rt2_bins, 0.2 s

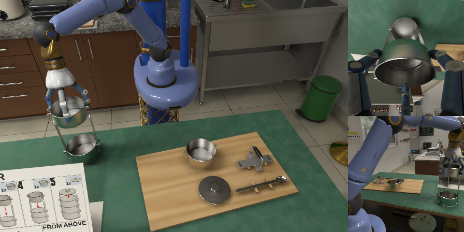R 482 -376 227, 33 5 -94, 37 91 18, 109, tips 0 -65 147, 54 30 147, -53 29 147. Base. Camera 1197 -156 800, -73 14 -67, 19 98 0

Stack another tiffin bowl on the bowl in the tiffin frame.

0 127 128 110 128 128 128 86 128 128 128 128 128 128 128 128 128 128 128 128
